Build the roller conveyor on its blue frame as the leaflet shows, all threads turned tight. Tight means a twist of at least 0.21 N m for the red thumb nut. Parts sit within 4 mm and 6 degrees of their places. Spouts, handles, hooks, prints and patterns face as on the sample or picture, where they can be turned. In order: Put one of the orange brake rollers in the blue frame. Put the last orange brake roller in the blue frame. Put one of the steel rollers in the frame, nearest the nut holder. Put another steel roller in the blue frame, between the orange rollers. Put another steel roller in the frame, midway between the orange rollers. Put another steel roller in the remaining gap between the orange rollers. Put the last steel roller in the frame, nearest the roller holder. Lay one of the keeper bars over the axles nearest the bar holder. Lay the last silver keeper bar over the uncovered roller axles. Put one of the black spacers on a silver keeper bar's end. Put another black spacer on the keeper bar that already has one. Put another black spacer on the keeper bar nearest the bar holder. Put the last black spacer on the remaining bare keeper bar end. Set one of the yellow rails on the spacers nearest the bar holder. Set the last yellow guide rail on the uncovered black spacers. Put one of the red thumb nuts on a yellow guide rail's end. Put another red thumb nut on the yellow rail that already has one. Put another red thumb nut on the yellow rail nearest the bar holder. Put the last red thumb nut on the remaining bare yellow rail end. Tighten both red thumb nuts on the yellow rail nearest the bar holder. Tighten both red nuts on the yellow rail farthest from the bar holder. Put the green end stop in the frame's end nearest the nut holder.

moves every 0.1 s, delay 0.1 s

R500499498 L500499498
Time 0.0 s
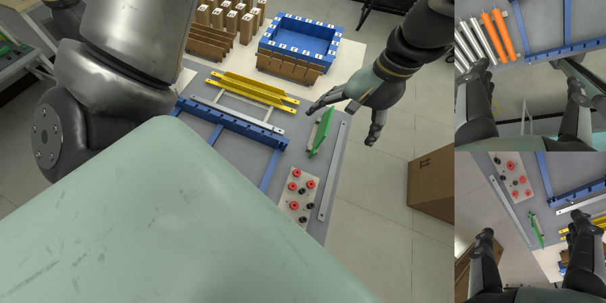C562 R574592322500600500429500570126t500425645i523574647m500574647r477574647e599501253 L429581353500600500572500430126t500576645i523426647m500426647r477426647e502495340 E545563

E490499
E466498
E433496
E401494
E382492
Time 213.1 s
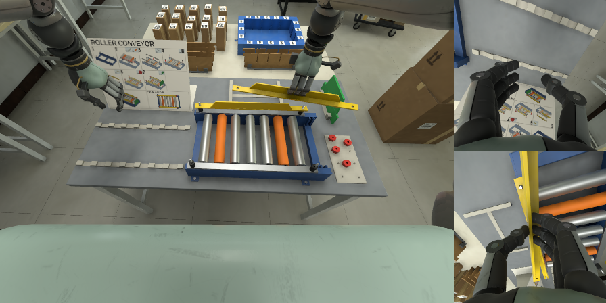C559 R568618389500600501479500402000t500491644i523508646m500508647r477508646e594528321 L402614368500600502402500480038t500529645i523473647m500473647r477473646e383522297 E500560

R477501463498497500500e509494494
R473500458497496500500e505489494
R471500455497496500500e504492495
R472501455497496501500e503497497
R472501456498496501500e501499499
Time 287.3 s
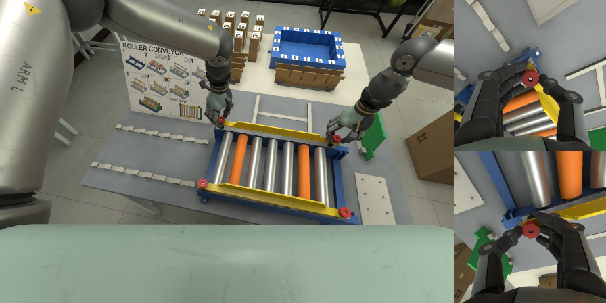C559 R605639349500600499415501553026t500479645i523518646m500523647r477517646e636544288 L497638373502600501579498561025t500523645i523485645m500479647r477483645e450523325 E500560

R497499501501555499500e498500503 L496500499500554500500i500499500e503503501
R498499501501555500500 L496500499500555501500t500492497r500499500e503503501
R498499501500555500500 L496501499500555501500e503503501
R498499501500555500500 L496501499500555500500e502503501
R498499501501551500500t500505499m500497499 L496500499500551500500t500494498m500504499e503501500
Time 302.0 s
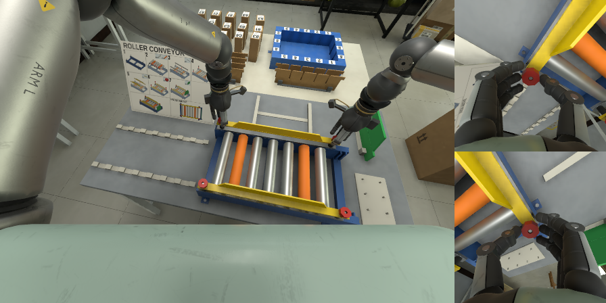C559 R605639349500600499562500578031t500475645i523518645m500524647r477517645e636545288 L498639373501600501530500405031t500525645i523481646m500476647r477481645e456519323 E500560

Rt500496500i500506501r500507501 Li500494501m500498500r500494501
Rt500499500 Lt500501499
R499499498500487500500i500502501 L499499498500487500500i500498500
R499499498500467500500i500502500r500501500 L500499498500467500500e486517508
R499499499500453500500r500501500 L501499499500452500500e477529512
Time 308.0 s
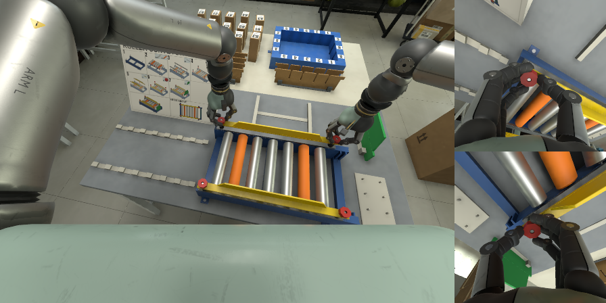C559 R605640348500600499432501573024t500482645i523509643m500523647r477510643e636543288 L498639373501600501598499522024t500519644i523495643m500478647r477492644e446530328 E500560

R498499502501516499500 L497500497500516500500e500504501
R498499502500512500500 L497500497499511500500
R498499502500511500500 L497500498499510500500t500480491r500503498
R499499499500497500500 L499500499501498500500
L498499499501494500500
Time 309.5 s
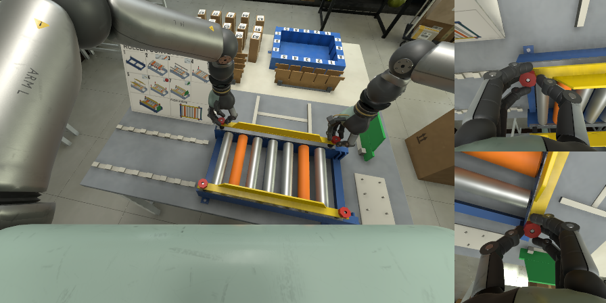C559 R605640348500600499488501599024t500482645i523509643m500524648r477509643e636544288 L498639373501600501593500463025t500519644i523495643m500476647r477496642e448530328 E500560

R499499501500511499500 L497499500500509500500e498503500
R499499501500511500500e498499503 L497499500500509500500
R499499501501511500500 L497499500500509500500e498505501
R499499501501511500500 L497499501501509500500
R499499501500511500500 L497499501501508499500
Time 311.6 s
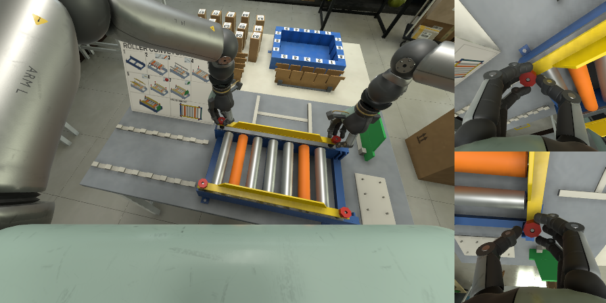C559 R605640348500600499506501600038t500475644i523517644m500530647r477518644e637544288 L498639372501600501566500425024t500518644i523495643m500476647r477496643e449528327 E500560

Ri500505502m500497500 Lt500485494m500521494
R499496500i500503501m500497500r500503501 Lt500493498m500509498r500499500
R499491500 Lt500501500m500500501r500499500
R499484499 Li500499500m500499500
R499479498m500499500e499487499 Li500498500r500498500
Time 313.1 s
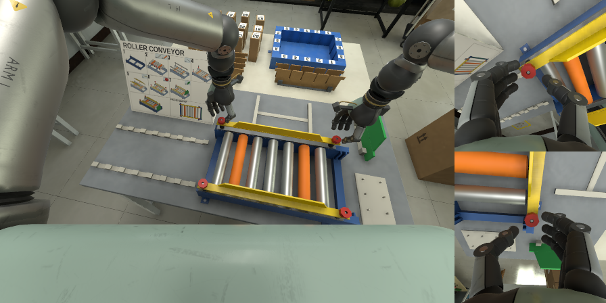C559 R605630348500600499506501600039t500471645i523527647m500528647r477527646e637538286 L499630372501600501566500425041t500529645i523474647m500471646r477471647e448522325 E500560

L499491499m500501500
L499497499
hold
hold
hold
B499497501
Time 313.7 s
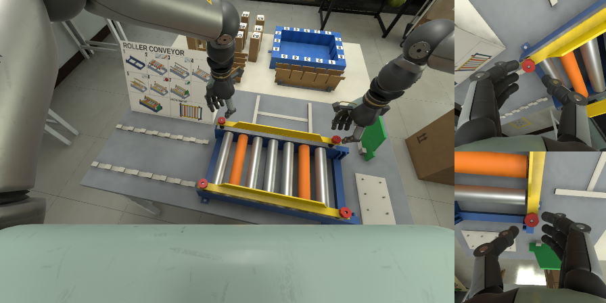C559 R605630348500600499506501600039t500471645i523527647m500528647r477527646e637538286 L499625372501600501566500425039t500529645i523473647m500472647r477472647e447519324 E500560

B496489503
B492480506
B488471508
B485463509
R502499498 B483456511
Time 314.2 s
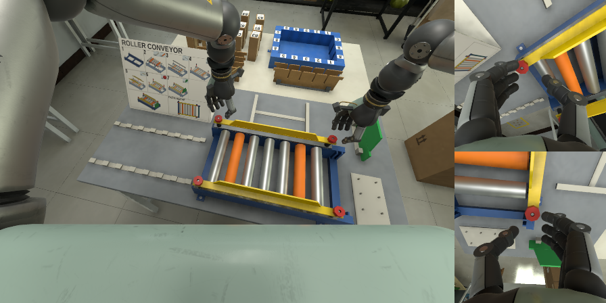C559 R606630347500600499506501600039t500471645i523527647m500528647r477527646e638538285 L499626372501600501566500425039t500529645i523473647m500472647r477472647e449519324 E500560

B481451513
B479445515
B478442516
B477439517
B476437517
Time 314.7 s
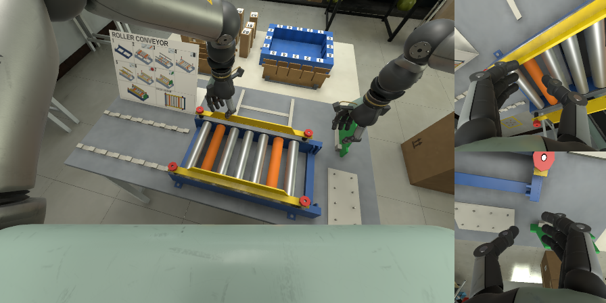C559 R606630348500600499506501600039t500471645i523527647m500528647r477527646e637538286 L499625372501600501566500425039t500529645i523473647m500472647r477472647e448519324 E500560

B477438516
B477440516
B478443516
B480447515
B482453512
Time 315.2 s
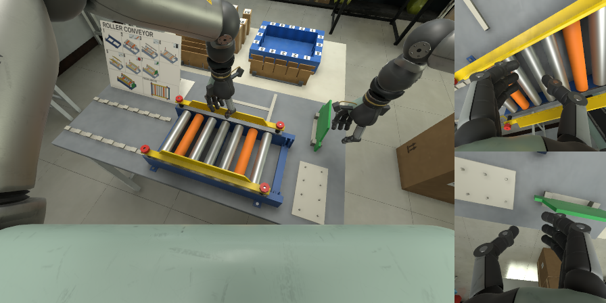C559 R605630348500600499506501600039t500471645i523527647m500528647r477527646e636538286 L498625372501600501566500425039t500529645i523473647m500472647r477472647e447520324 E500560

B484459511
B487467509
B490475507
B493483505
B497492503
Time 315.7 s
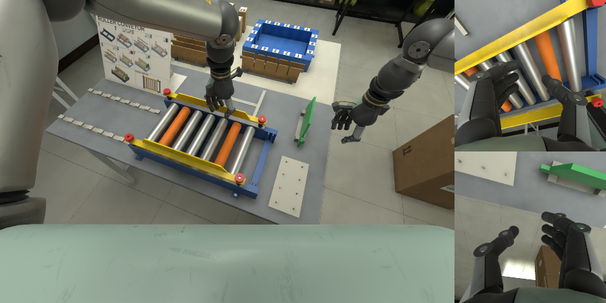C559 R604630348500600499506501600039t500471645i523527647m500528647r477527646e635538287 L498625372501600501566500425039t500529645i523473647m500472647r477472647e446520325 E500560

hold
hold
hold
hold
hold
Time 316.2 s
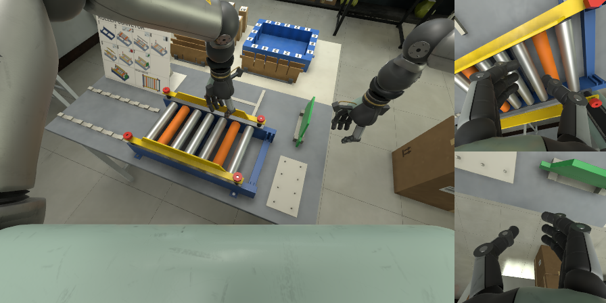C559 R605630348500600499506501600039t500471645i523527647m500528647r477527646e637538286 L498626372501600501566500425039t500529645i523473647m500472647r477472647e448520324 E500560

hold
hold
hold
hold
R493498496500498500500 L493499497500499500500
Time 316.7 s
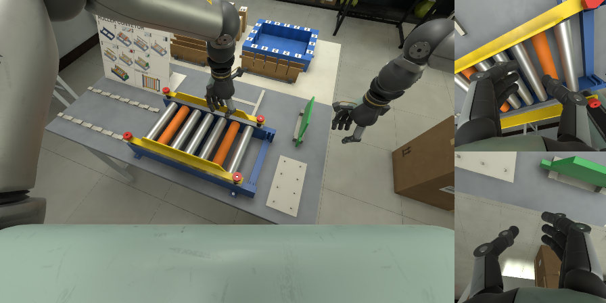C559 R605630348500600499506501600039t500471645i523527647m500528647r477527646e637538286 L499625372501600501566500425039t500529645i523473647m500472647r477472647e447520324 E500560

R486498493500495500500 L486498496500495500500
R476497490500484500500 L477498494500484500500
R469496488500471500500 L471498493501473500500
R470497488500461499500 L472499493501464500500
R473497489500454499500e493494510 L475498494500457500500
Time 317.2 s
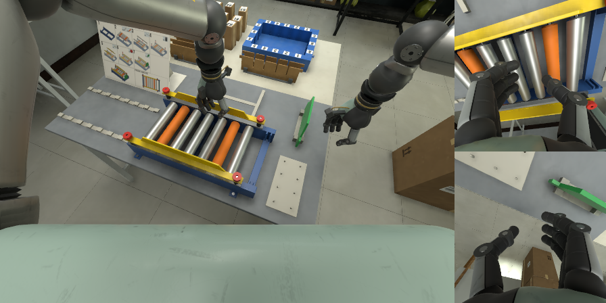C559 R596629344500600499482501598039t500471645i523527647m500528647r477527646e635537288 L490625370501600501581500442039t500529645i523473647m500472647r477472647e438519324 E500560

R477497490500453500500e493492508 L478499494500455501500
R479498491500454500500e493492508 L480499494500455501500
R480498491500453500500e492493509 L481498495501455501500
R479497491499452500500 L480498495501455501500
R478497491499453500500 L479499495500455500500
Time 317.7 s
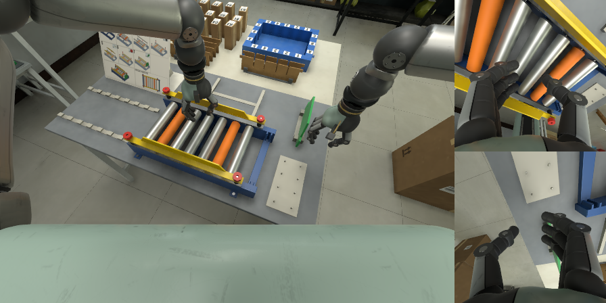C559 R584629339501600500412501548039t500471645i523527647m500528647r477527646e632533292 L478624368499600501597500523039t500529645i523473647m500472647r477472647e425523323 E500560

R477498491500452500500 L479499495500454500500
R478498492500453500500e491493510 L480499495500455501500
R479497491500453500500e489491510 L480498495501455501500e487498495
R479497491500452500500e489492510 L479498495501454501500e486496494
R479497491500453500500e489494511 L480498494500455500500e486501495
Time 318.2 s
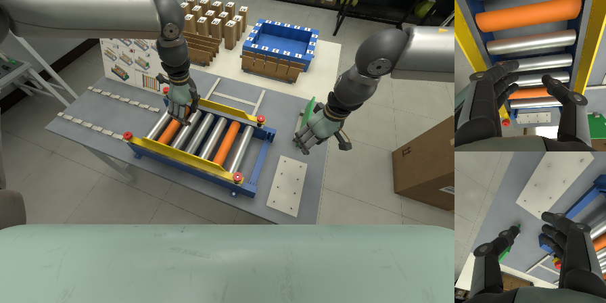C559 R572627335501600501408501460039t500471645i523527647m500528647r477527646e628530296 L467624365499600500546500589039t500529645i523473647m500472647r477472647e414527321 E500560

R479497491500452500500e488494511 L480499494500455500500e487499494
R479498491499452500500e487494512 L479499495500455501500e487500494
R479498491499453500500e486494512 L479499495500454501500e485504494
R479498491500453500500e486493512 L479499495500454500500e486499492
R479498491500452500500e485493511 L475499494500455500500e483499491
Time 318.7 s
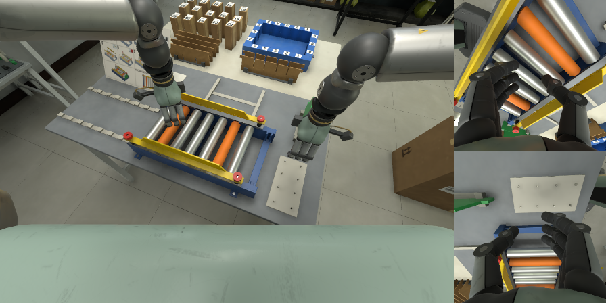C559 R561627331500600500475500403039t500471645i523527647m500528647r477527646e622526302 L456624363499600499463501593039t500529645i523473647m500472647r477472647e405527317 E500560

R479497491500453500500e484493512 L472497493501457500500e479504488
R474497488500453500500e480493514 L470498492501456501500e476508487
R469497487500454500500e475493517 L469499493500456501500e480503487
R468498487500455500500e472493517 L471500494500456500500e483499487
R469498487500454500500e471493516 L473499494500456500500e483502487
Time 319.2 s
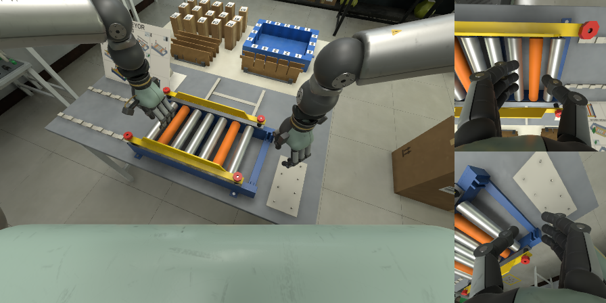C559 R547626326500600501560500420039t500471645i523527647m500528647r477527646e611522310 L441624360501600499406501533039t500529645i523473647m500472647r477472647e393528310 E500560

R471498487500453500500e471493514 L474499493500455501500e483506487
R472498488499453500500e472494513 L476499493500455501500e484508488
R475499489499454500500e473495511 L478500494500456500500e485508488
R476500490500453500500e474495510 L479500495500454501500e488503489
R478500490500453500500e475495508 L481500495501455501500e491499490
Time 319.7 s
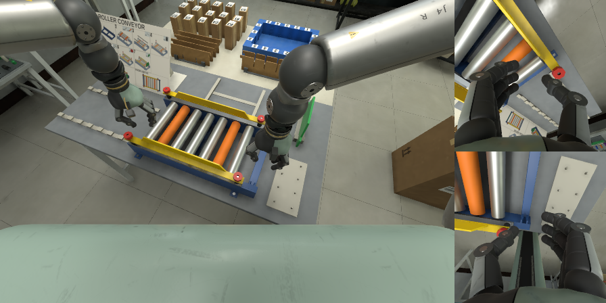C559 R532625319500600500600500496039t500471645i523527647m500528647r477527646e596517317 L427624357502600499413502451039t500529645i523473647m500472647r477472647e383530301 E500560

R480500491500453500500e476495507 L482500495501455501500e491502490
R481500492500453500500e478496505 L484501495500455501500e490506493
R482500492500452500500e479496504 L485501496500454501500e491507494
R484501492499452500500e480496504 L486502496500455501500e492507493
R485503492499454500500e480497503 L486503496500457500500e493507493
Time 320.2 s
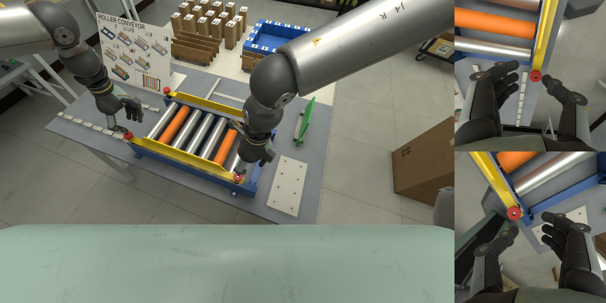C559 R520625315501600500564499577039t500471645i523527647m500528647r477527646e582514320 L416625355501600501481501402039t500529645i523473647m500472647r477472647e378532295 E500560

R485505493500460500500e481499504 L487504496501463500500
R486506493500467501500e482503504 L488505496501471501500
R490508495500482501500e486505504 L492508497500485501500
R496510497500494500500 L496510498500495500500
R500507498
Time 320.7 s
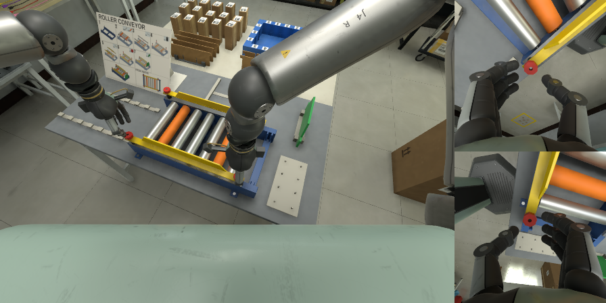C559 R512629312501600500504500600039t500471645i523527647m500528647r477527646e572514322 L409628354501600502540501408039t500529645i523473647m500472647r477472647e375535292 E500560

L501501499
hold
hold
hold
hold
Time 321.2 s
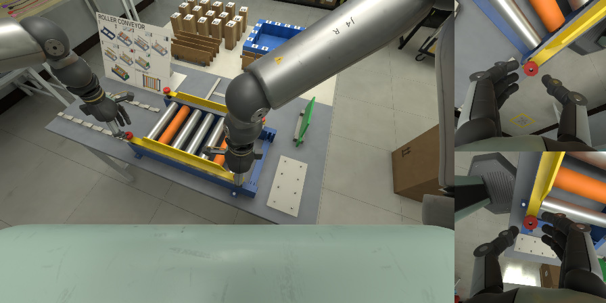C559 R512630311501600500504500600039t500471645i523527647m500528647r477527646e570516323 L409630353501600502540501409039t500529645i523473647m500472647r477472647e374536291 E500560

R501499500 L502498499
R502499500 L503498499
hold
R502500499
hold
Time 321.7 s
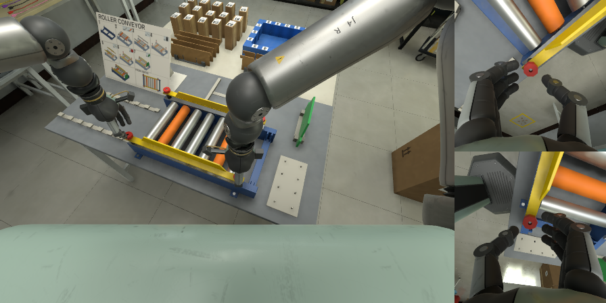C559 R512630312501600500504500600039t500471645i523527647m500528647r477527646e571515323 L409630353501600502540501408039t500529645i523473647m500472647r477472647e374536291 E500560

hold
R501501499500496500500 L501501499500496501500
R501503499500492500500 L501503499500493501500
R501505499500487501500 L501505499500489500500
R502506499500484501500t500502500i500498500m500498500r500499500 L501507499499487500500t500499500i500502500m500502500r500502500
R502509499500488500500t500506500i500495500m500495500r500495500 L500509499499490501500t500496500i500505500m500506500r500505500
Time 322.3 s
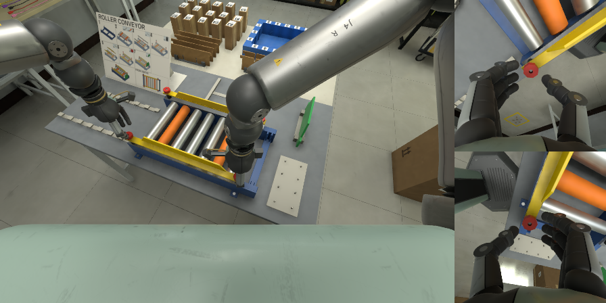C559 R512632312500600500492500600039t500471645i523527647m500528647r477527646e571516323 L409631353500600502550501413039t500529645i523473647m500472647r477472647e374537292 E500560

R501511499500494500500m500495500 L501511499r500505500
R501512499t500506500i500495500m500495500r500495500 L501512499501499500500t500496500i500505500m500506500r500505500
R501511499501503500500t500505500i500495500m500495500r500495500 L501510499501503500500t500496500i500505500m500505500r500505500
R501506498500521500500t500503499i500499500m500499500r500499500 L501505498500521500500t500496500r500504500
R501502500500540500500t500507498i500499499m500498499r500499499 L501501499500540500500t500495499i500501499m500503499r500502499e503495503
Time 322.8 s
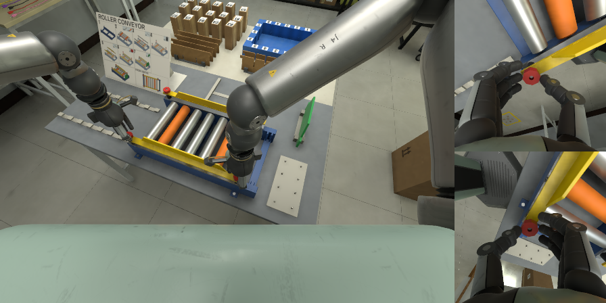C559 R512638312500600500482500598028t500476645i523521647m500522647r477521646e569520325 L409638353500600501556501417028t500525645i523479647m500479647r477479647e375540293 E500560

R501500501501552500500i500499499m500497498r500499499 L501499499500551500500t500489496i500504498m500507497r500504498
R501500500501557500500t500509497i500497499m500494498r500496499e503508502 L501499499500556500500t500484494i500506498m500510497r500507498
R501500501501558500500t500510497i500497500m500494499 L501499499499558500500t500486495m500509497r500505499
R501500501500558500500t500511497i500497500 L501498499499559500500t500487496i500505499m500512497r500505499e504493504
R502500501500558501500i500497500m500493499r500498500 L501498499500558500500t500489496m500513496
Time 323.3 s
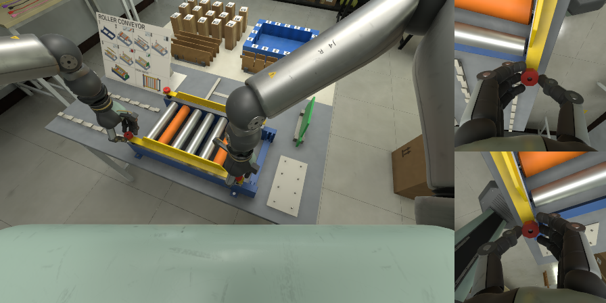C559 R512638312501600500569500573026t500478645i523518646m500522646r477518645e571525327 L409638353500600501466501406025t500521644i523485645m500478647r477486645e376538294 E500560

R502500501501558500500t500511497m500491498r500498500 L501499499500558500500t500491497i500501500m500513497r500501500
R503500500501558500500i500498499 L501499499499558500500t500492498m500511498
R503500500501559500500t500509497i500500499e504508501 L501498498499558500500t500494499i500498501m500510498r500498501
R503500500500559500500t500507498i500501500m500493498r500501500 L501499498500559500500t500495499e501500501
R503499499500557500500t500506498i500502501m500494499r500502500 L501499498500558500500t500496499i500498501m500509498r500498501e500504501
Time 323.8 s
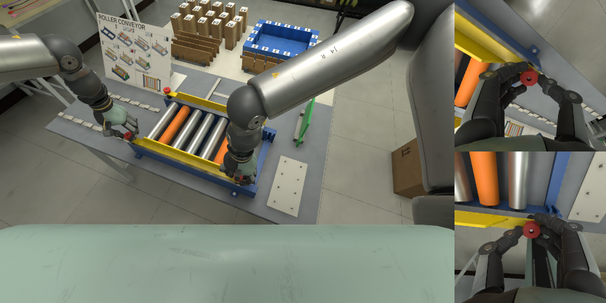C559 R513639312500600500596500471026t500479645i523515645m500523647r477515645e574531328 L409638353500600501401500488025t500520644i523487644m500478648r477487645e377535294 E500560

R503500499500559500500t500505499i500502501 L500499497500558501500t500497499i500498501m500508498r500498501
R502500498500559500500m500493498 L499499497500558501500t500498499i500497501r500497501
R502499498500558500500t500504498 L499499497499558501500t500499499m500507498e501502502
R502500498500557500500i500501500 L499500498499558500500r500498500
R501500498500557500500t500505498e499504500 L499500499500558500500m500508498
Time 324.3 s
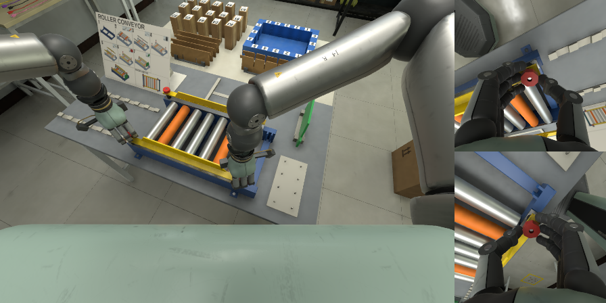C559 R513638312500600500517500401026t500479645i523517646m500523647r477517645e576536328 L409638353500600501445499583026t500522645i523484646m500478648r477484646e376535294 E500560

R501500498500558500500t500506498e496492499 L499499499500558500500t500495499m500508498r500500499e501501502
R500500498500558500500t500508498i500499500m500492498r500499500 L499499499500557500500t500494498i500501499m500509497r500501499
R500499498500558500500e499504500 L499499499500558500500t500492498i500502499r500502499
R500499499500558500500t500509497 L500499499500558501500e501502502
R500500499500559500500e499497500 L500499499500559500500t500491498
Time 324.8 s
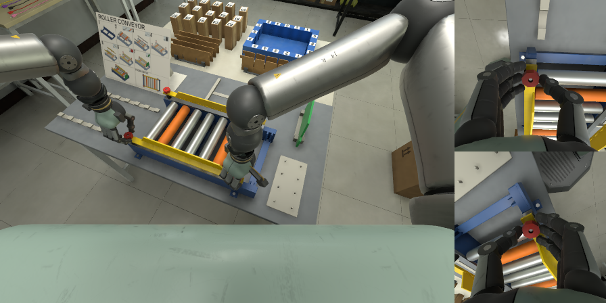C559 R513639312500600500421500439026t500479645i523517646m500522647r477517645e576536328 L409638353500600501548499587025t500523645i523484645m500480647r477484645e376535294 E500560

R499500499500559500500t500508498e499494500 L499499499500558500500r500501500
R499499499501559500500t500507498 L499499499500559500500e501502502
R499499500501559500500 L500499499500559500500t500492497
R499500500500554500500t500505498m500495499 L499500499500554500500t500494498m500506498
R499500500500540501500t500502500m500498500e503506500 L499499499500540500500t500498499m500502499
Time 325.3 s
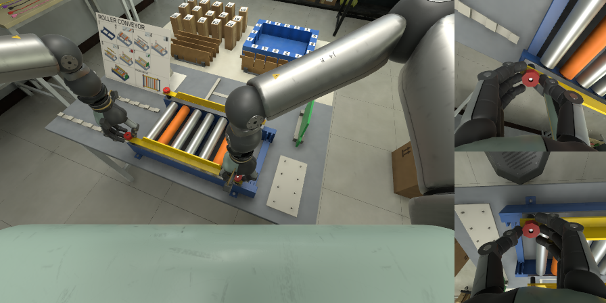C559 R513639311501600500410501544026t500479645i523517646m500522647r477516645e575537329 L409638354500600501600500496025t500523645i523485645m500480647r477486645e376536294 E500560

R500500500501523501500t500501500m500501500 L499499499500523501500t500500501m500499500r500499500
R500499500501510500500t500500499i500501500r500501500 L499499499500510501500t500501500i500499500
Rt500500499i500502500m500502500r500502500 Li500498500m500499500r500498500
R500500500500500500500t500499500 Lt500500499m500498500r500498500
Rt500498500i500504500m500503500r500504500 Lt500502499i500496500m500496500r500496500
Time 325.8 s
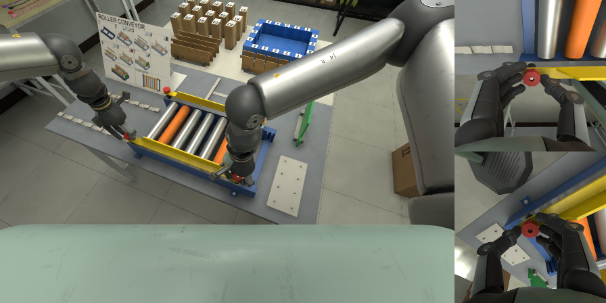C559 R512638312500600500435500576030t500476645i523517646m500523647r477517645e576538329 L409638354500600501590501456029t500526646i523485645m500479647r477485645e376535295 E500560

Rt500495500i500508501m500506500r500508501 Lt500505500i500491501m500493500r500491501
Rt500494500i500508501m500504500r500508501 L501499498t500505499i500491501m500495500r500491501
Rm500501500r500506501 Li500493501r500493501
Rt500498500 Lt500500499i500496501r500496501
R501499498500485500500t500501500i500502500r500502500 L502499500500485500500t500498501
